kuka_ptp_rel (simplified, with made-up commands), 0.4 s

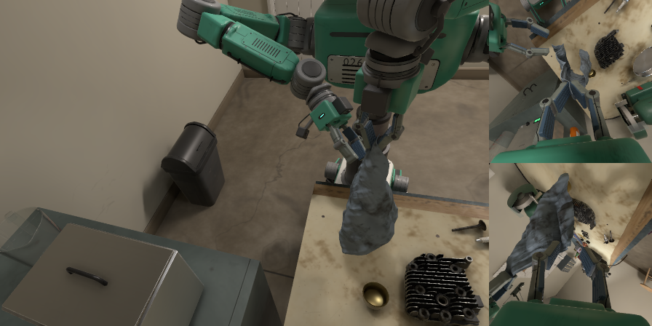R joints 126 29 62 127 32 33 -119, 483 13 1045, 59 68 -44, -79 35 -50, 36. L joints 137 -6 43 48 -24 -94 23, 568 49 1172, 1 0 -100, 22 98 0, 3. Torso joints 236. Base. Camera 951 66 1529, -56 -42 -71, -43 88 -19

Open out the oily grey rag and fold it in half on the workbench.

R: PTP_REL {A1 -2.53, A2 -2.78, A3 0.14, A4 -3.57, A5 -1.73, A6 -0.27, A7 0.67}
L: GRIP(0.1)
